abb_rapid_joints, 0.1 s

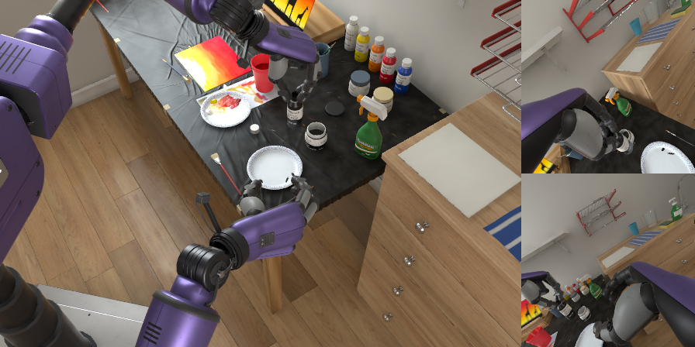R joints 61 6 -66 99 36 -46 97, 686 348 259, -19 88 -43, 98 20 -4, 73, tips 26 32 218, 41 131 220, 11 131 219, -17 70 115, -37 68 104. L joints -9 97 18 119 65 -71 62, 672 684 267, 1 2 -100, -91 -42 -2, 12, tips 26 -61 218, 42 -96 220, 11 -101 219, -18 -75 98, -39 -74 89. Torso joints 402. Camera 865 -407 1339, -17 58 -80, 97 22 -5
T_ROB_R: MoveAbsJ [60.9,6.4,-65.5,98.5,35.9,-45.8,96.9], vmax, fine, tool0;
T_ROB_R: g_MoveTo 72.8;
T_ROB_R: Set_thumb [26.5,32.2,217.8];
T_ROB_R: Set_index [41.0,131.2,219.5];
T_ROB_R: Set_middle [10.6,131.2,219.2];
T_ROB_R: Set_ring [-17.4,70.0,115.4];
T_ROB_R: Set_little [-37.1,68.4,103.8];
T_ROB_L: MoveAbsJ [-8.5,97.5,18.2,119.4,65.2,-70.7,61.9], vmax, fine, tool0;
T_ROB_L: g_MoveTo 12.0;
T_ROB_L: Set_thumb [26.0,-60.7,217.8];
T_ROB_L: Set_index [42.2,-96.4,219.9];
T_ROB_L: Set_middle [11.0,-101.3,218.6];
T_ROB_L: Set_ring [-17.9,-75.0,98.0];
T_ROB_L: Set_little [-38.7,-73.7,89.2];
Set_torso [402.1];

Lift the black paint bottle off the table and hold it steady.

T_ROB_R: MoveAbsJ [63.9,3.3,-68.8,91.3,42.3,-40.3,89.8], vmax, fine, tool0;
T_ROB_R: g_MoveTo 72.9;
T_ROB_R: Set_index [41.0,131.3,219.5];
T_ROB_R: Set_middle [10.6,131.3,219.2];
T_ROB_R: Set_ring [-17.6,69.9,115.3];
T_ROB_R: Set_little [-36.6,68.4,103.9];
T_ROB_L: MoveAbsJ [-8.5,97.6,19.2,122.2,69.7,-67.7,55.6], vmax, fine, tool0;
T_ROB_L: g_MoveTo 0.0;
T_ROB_L: Set_thumb [29.4,-79.2,212.6];
T_ROB_L: Set_index [39.7,-86.5,216.3];
T_ROB_L: Set_middle [10.6,-93.5,215.1];
T_ROB_L: Set_ring [-17.6,-75.1,98.0];
T_ROB_L: Set_little [-37.8,-73.6,89.3];
